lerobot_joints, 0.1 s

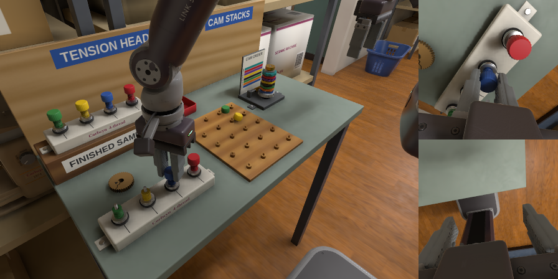R joints -6 4 23 125 0 28 6, 331 -159 212, 0 0 -100, 0 -100 0, 94. L joints 36 40 30 78 -1 31 -99, 411 442 81, -1 0 -100, -90 -43 1, 24. Torso joints 833. Base. Camera 87 637 454, 58 -53 -62, -67 -74 1
{"right_j1.pos": -6.1, "right_j2.pos": 4.3, "right_j3.pos": 23.5, "right_j4.pos": 124.8, "right_j5.pos": 0.0, "right_j6.pos": 27.5, "right_j7.pos": 6.1, "right_grip.pos": 100, "left_j1.pos": 35.6, "left_j2.pos": 39.9, "left_j3.pos": 30.4, "left_j4.pos": 78.5, "left_j5.pos": -0.6, "left_j6.pos": 31.5, "left_j7.pos": -99.4, "left_grip.pos": 26, "t1.pos": 833.5, "forward.pos": 0.0, "left.pos": 0.0, "turn_left.pos": 0.0}

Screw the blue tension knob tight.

{"right_j1.pos": -6.1, "right_j2.pos": 4.3, "right_j3.pos": 23.5, "right_j4.pos": 124.7, "right_j5.pos": 0.0, "right_j6.pos": 27.5, "right_j7.pos": 6.1, "right_grip.pos": 100, "left_j1.pos": 35.7, "left_j2.pos": 40.1, "left_j3.pos": 30.3, "left_j4.pos": 78.3, "left_j5.pos": -0.5, "left_j6.pos": 31.6, "left_j7.pos": -99.5, "left_grip.pos": 37, "t1.pos": 833.5, "forward.pos": -0.2, "left.pos": 0.0, "turn_left.pos": 0.0}
